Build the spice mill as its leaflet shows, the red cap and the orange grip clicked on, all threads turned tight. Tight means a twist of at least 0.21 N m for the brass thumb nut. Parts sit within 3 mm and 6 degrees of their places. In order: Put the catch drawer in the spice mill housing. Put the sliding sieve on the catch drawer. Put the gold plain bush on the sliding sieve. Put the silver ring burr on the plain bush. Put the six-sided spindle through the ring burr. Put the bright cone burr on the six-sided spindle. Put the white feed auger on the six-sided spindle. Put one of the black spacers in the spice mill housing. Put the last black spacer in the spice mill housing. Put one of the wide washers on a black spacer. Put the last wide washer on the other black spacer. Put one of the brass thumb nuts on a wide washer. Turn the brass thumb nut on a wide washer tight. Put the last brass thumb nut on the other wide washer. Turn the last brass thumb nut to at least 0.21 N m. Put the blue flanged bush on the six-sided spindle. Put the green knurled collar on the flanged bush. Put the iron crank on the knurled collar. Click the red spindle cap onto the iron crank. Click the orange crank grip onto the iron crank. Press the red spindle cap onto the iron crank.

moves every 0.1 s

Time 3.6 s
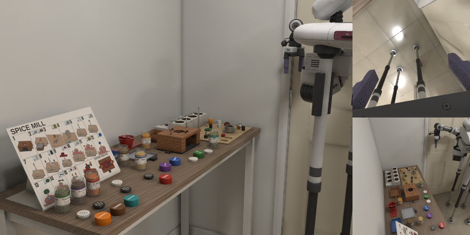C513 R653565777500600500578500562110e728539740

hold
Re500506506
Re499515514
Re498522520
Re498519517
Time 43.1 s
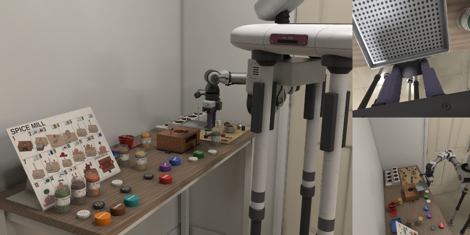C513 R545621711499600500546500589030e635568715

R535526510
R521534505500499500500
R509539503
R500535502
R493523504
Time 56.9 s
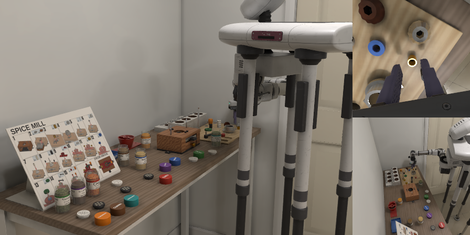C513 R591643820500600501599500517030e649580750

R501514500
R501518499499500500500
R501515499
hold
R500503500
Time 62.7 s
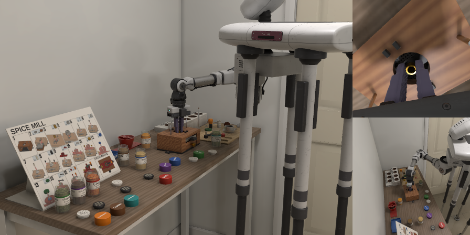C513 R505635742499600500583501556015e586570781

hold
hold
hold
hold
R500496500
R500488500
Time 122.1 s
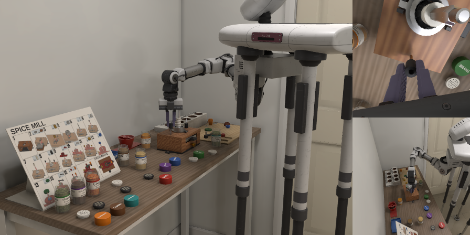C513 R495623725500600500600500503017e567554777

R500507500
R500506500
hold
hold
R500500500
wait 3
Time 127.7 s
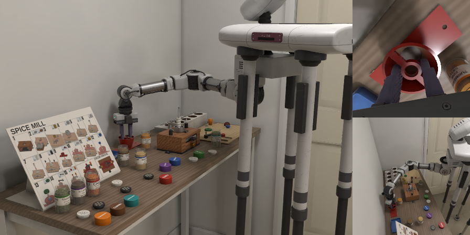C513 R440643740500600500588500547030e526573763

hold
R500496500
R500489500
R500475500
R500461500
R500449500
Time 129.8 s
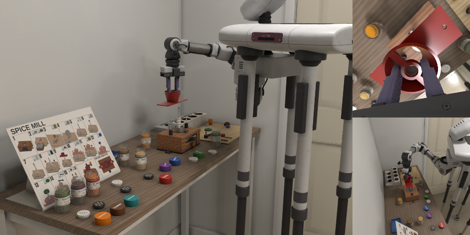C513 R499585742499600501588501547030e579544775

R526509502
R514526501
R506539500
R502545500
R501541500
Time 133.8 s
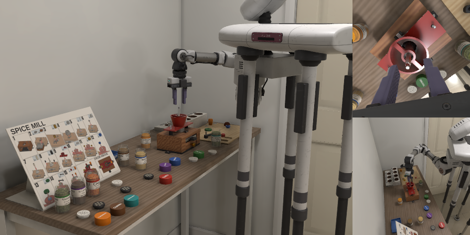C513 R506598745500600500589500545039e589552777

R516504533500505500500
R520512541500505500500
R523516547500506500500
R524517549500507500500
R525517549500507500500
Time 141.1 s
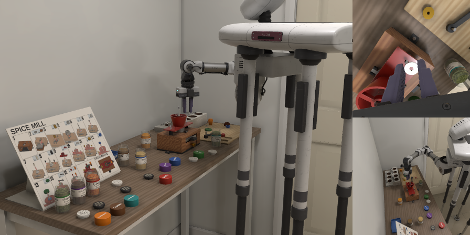C513 R516615761500600500593500535021e605563777

R493516487
R497516495500499500500
R500510499
hold
hold
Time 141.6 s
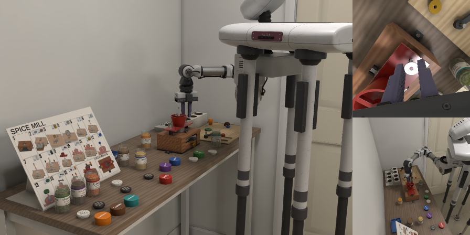C513 R515620759500600500593500537021e602565778

hold
R500501500
R499503501
R499505501
R499506501
R500506500
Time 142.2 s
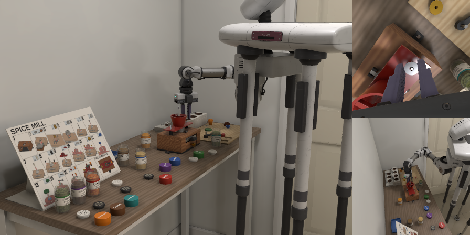C513 R514621759500600500593500537021e602566778

R500499500
hold
hold
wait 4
R500500499
hold
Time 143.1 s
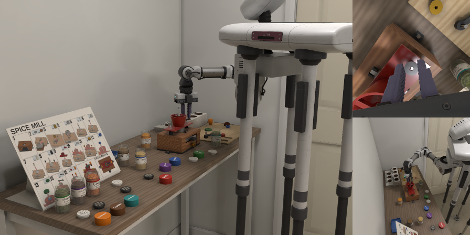C513 R514621759500600500593500537021e602566778

R501501499
R501502500
hold
R500501501
R499501501
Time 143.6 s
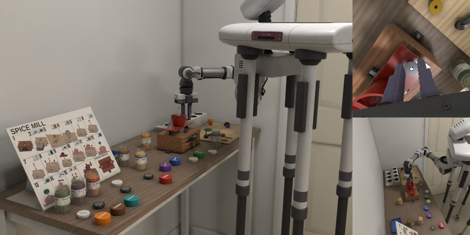C513 R515622759500600500593500537021e602566778

R499502501
hold
R499501500
R499501499
hold
R500501500
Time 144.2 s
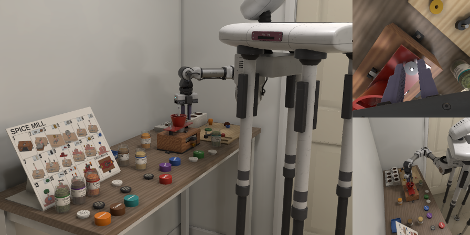C513 R514622759500600500593500537021e602567778

hold
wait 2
R500504501499500501500
R500508501
R500510501
R499508500500500500510
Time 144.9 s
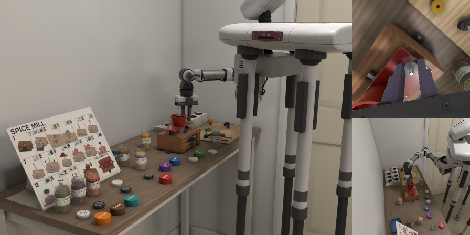C513 R515625759499600499593501537021e603568778

R499505500500500500509
hold
hold
R500499501
R500492500
R500482500
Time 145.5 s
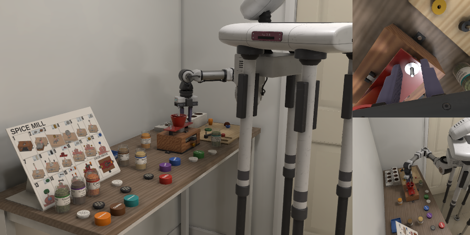C513 R514625759499600499593501537030e603568778

R500467500
R501458502500501500500
R504461508500503500500
R507473516500505500500
R512491531500509500500
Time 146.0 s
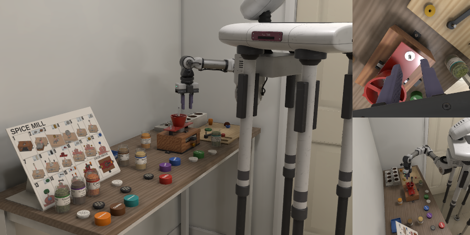C513 R516608762499600499594501533030e605560777

R517505542500513500503
R521514550500515500500
R522516553500516500500
R522516555501516499500
R522516555501517499500
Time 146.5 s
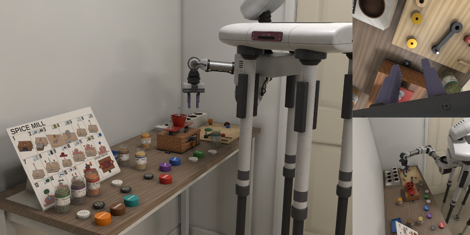C513 R526613786499600499600501509033e615564774

R521516554501517500500
R522517554500517500500
R522517554500516500500
R521516555501516500500
R521516554501516500500
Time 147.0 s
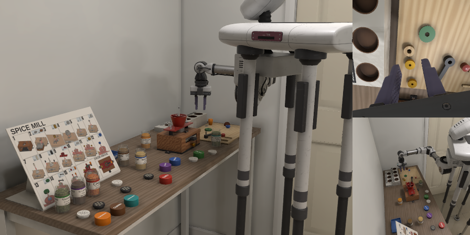C513 R537622814499600499598500480033e618568773

R521516554501516500500
R520518551501515500500
R517522545501514500500
R511532530501509500500
R505539517501505500500
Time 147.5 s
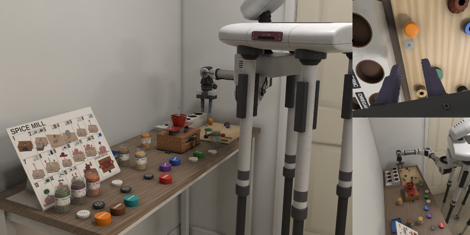C513 R547633837499600500590500457033e613574775

R501536506
R499526502
R499514500
hold
hold
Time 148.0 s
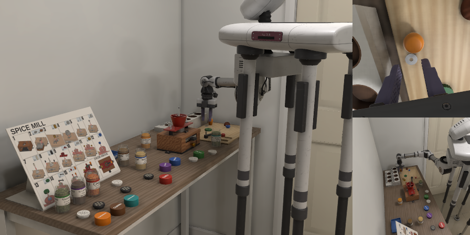C513 R547644838500600500589501455033e612579776

hold
hold
hold
R500501500
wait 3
R500505500
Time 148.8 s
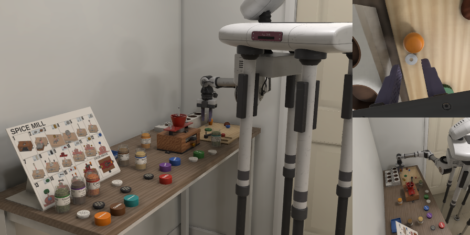C513 R547644838500600500590501455033e612580776

R500510500
R500516501
R500517501
R500515500
R500510500
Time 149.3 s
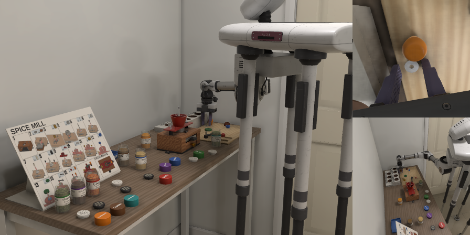C513 R547651838500600500590500455033e612583776

hold
hold
hold
R500502500500500500467
hold
hold
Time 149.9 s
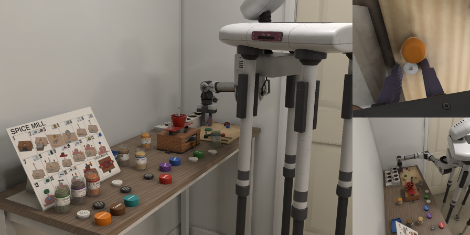C513 R547652838500600500589500455023e611583776

hold
hold
hold
R500498500
R500490500
R500477500
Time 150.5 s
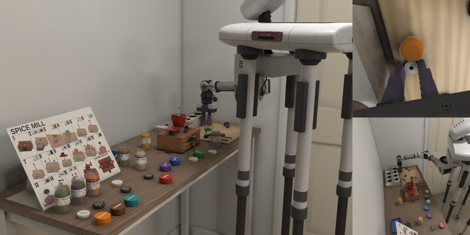C513 R547650838500600500590500455021e612582776

R500464499
R497460493e504483499
R492465484500498500500
R485476472500496500500
R479484460500495499500
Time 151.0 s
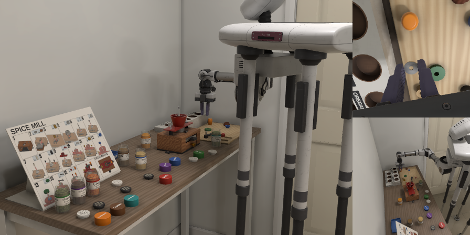C513 R543633830500600501591501459021e614575775

R476490452499494499500
R474491450499493500500
R473491451499494500500
R471488452500494500500
R469486453500494500500
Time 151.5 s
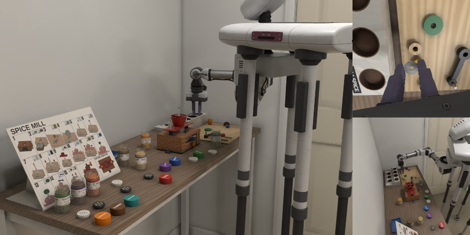C513 R529628806500600502595500469021e614571775

R468485454499494500500
R469484455499494500500e480495507
R468484456500494500500
R468484456500494500500
R468484455499494500500
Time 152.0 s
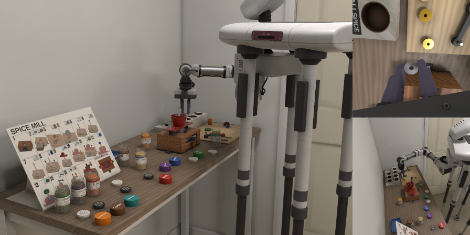C513 R513620784500600501598500478021e604567778

R469484455499493500500
R470484455500493500500
R471484454500494500500
R473485452500494500500
R477488450500494500500
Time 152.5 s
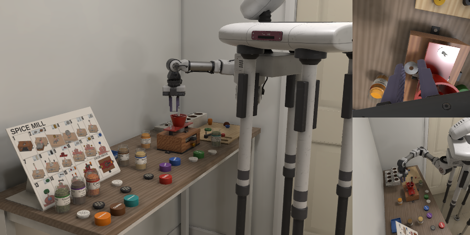C513 R498612760500600502599500490021e587561780

R481492447499494500500
R486496446499494500500
R491499445500494500500
R498499449500494500500
R503498456499495500500
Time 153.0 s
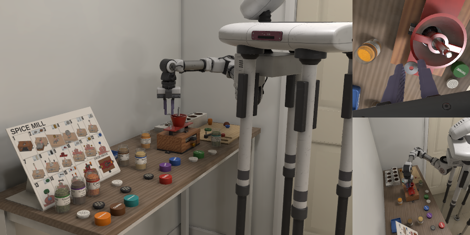C513 R493610734500600502600500500021e571557779

R506504467499497500500
R506516477500498500500
R504524487
R501524494
R500517499
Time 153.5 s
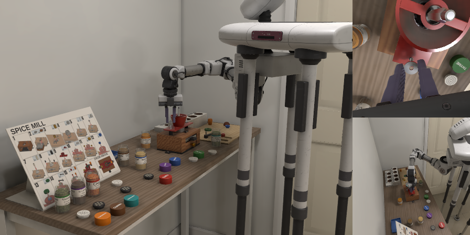C513 R495619725500600501600500503021e567559779

R500508500
R500502500
hold
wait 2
R500502501
R500505501499500500500
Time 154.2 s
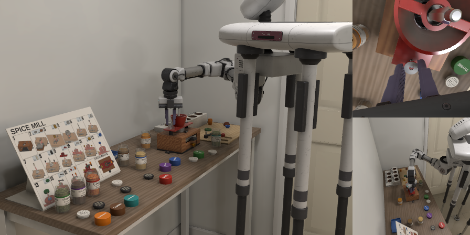C513 R495620725500600501600500503021e566560779

R500506500
R500506500
R500505500
hold
hold
R500500500
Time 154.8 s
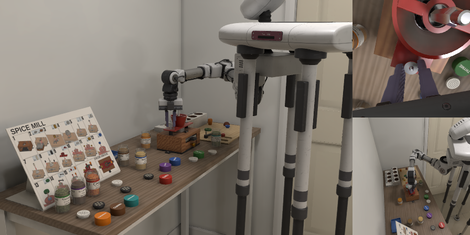C513 R495623725500600500600500503021e567562779

R500504500
R500508500
R500509500
R500508500501500499510
R500505500501500499509
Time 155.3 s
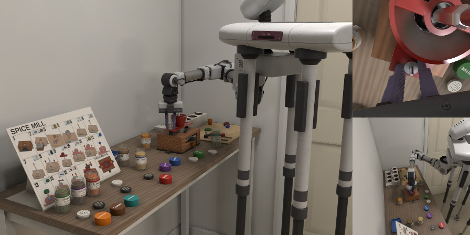C513 R495626725501600501600499502021e566563779

R500502500500500500500
hold
R499500500
R499493500
R498484501
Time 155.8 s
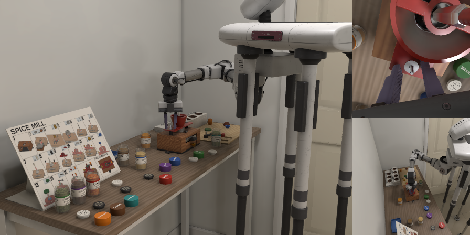C513 R495624725501600501600499503030e566563779

R495473505
R491466509
R487466514
R487473518500500500512
R490487526
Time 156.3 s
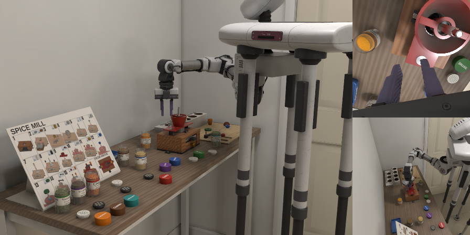C513 R490611730501600501600499502030e566556778

R496498534
R506503542
R514503545
R521504548
R524509548
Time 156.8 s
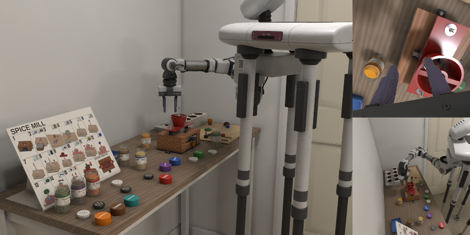C513 R495611753501600501600499502042e579559780

R526517546
R527525543e537520500
R528529541
R529529540
R529529538
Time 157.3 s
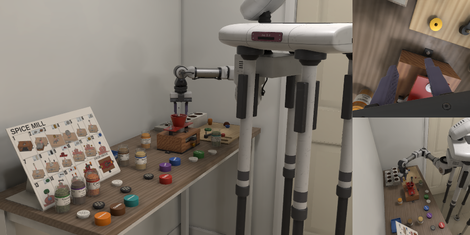C513 R510624774501600501600499502042e597568779

R530530537500500501500
R530531537
R531531537
R530529535
R527526531
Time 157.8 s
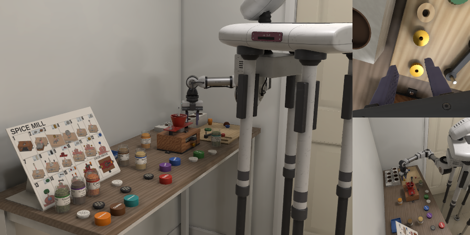C513 R525639793500600500600500503042e613576776

R521520524
R514514516
R507507508
hold
hold
hold
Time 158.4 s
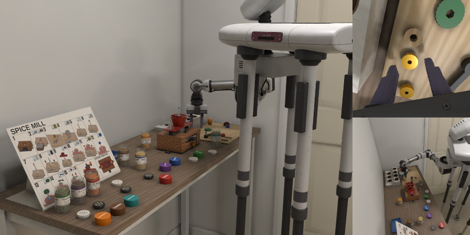C513 R530644798500600501600500503042e617579774

R499505501
R498510501
R498513501
R498511500500500500460
R499507500500500500460
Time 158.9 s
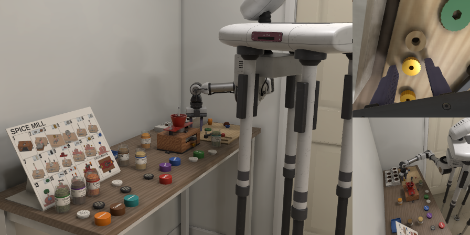C513 R530649798500600501600500503042e616581774

R500503500500500500460
hold
hold
R500500500500500500469
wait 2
R500498500
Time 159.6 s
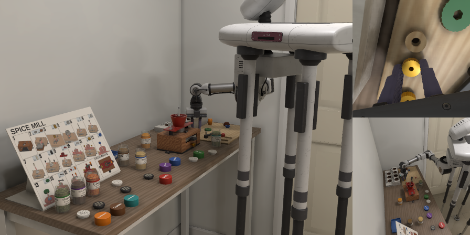C513 R530649799500600501600500503027e616581774

R500491500
R499481499500499501500
R497468492500493501500e500489500
R495459484500486500500
R490457471500476499500
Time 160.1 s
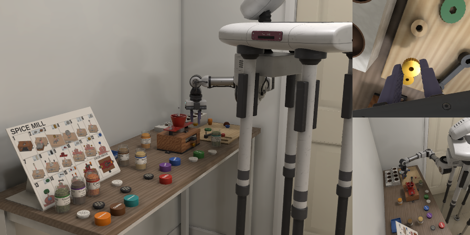C513 R528635794500600501599500515027e616577774

R486460462500468499500
R484463456500463500500
R484464455499461500500
R484464454499461499500
R483464455499462499500
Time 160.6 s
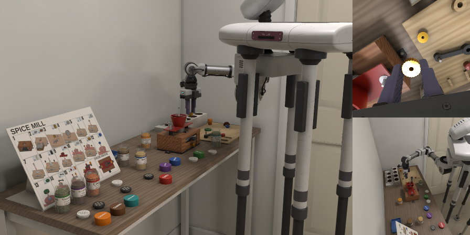C513 R520617772500600501569499572027e611567776

R485469459500465500500
R488477466500470500500
R491495475499479500500
R494511484499487500500
R497521493500494500500
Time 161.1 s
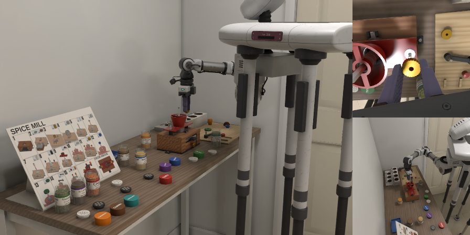C513 R515612759500600500536500593027e602564778

R499521498
R500513499500499500500
R500505500
hold
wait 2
R500501500
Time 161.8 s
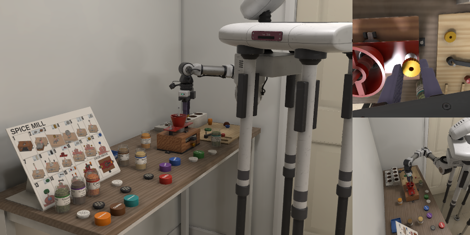C513 R515617759500600500534500594027e602567778

R500503500
R500505500500500501500
R500506500
R500506500
R500506500
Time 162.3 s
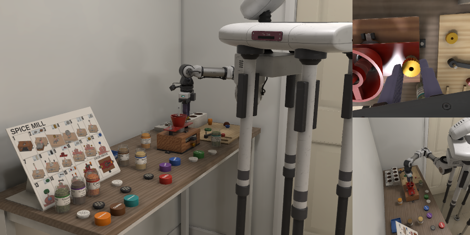C513 R515620759499600500534500594027e603569778

R500506500
R500506500
R500506500
R500506499
R500504500
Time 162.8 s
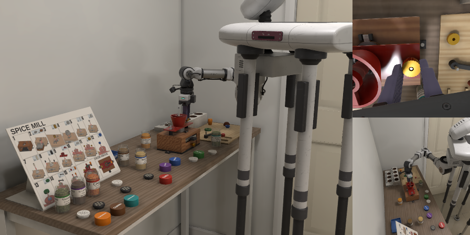C513 R515622759499600501534500594027e603570778

R500500500
R500499500
hold
hold
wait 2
R500498500500504500500
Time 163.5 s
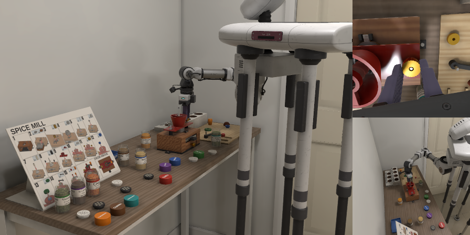C513 R515622759499600500535500594027e603570778

R500498500500523500500
R500498500500544500500
R500498500500556500500
R500498500500559500500
R500498500500559500500
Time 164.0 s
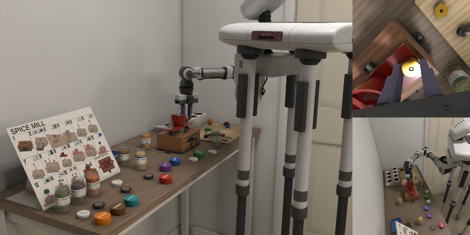C513 R515622759500600501592500540027e603566778

R500498500500559500500
R500498500500559500500
R500498500500559500500
R500498500500559500500e499491499
R500498500500559500500
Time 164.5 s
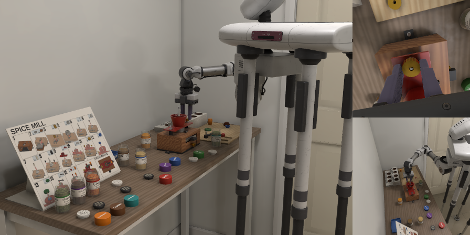C513 R515622759500600501582500443027e603560777

R500498500500558500500
R500498500500558500500
R499498500500559500500
R499498500500559500500
R499498500500559500500
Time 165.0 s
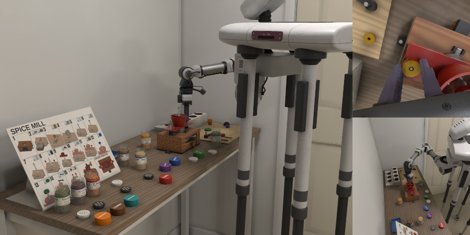C513 R515622759501600500494500400027e602554776

R499498500500559500500
R499498500500559500500
R499498500500559500500
R499498500500559500500e500497499
R499498500500559500500e502505501
